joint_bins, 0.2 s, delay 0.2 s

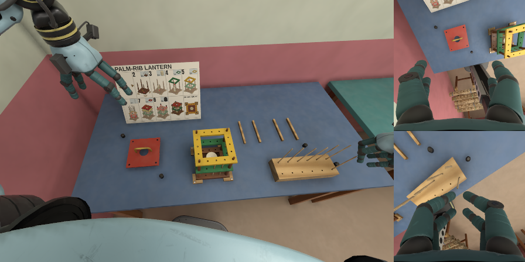R joints 103 79 -120 81 -85 73 -69, 441 -527 216, 0 0 -100, -35 -94 0, 12, tips 19 -14 131, 19 14 131, -19 14 131, -19 -14 131. L joints 103 76 -79 119 -75 109 -44, 382 309 435, 0 0 -100, 0 -100 0, 112, tips 19 66 131, 19 -66 131, -19 -66 131, -19 66 131. Torso joints 814. Base. Camera 123 11 721, 54 10 -84, 17 -98 0

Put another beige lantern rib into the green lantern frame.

118 120 126 120 133 117 127 29 128 128 128 128 128 128 128 128 128 128 128 128 128 128 128 128 128 128 128 255 128 128 128 128 128 128 128 128 128 128 128 128 128 128 128 128
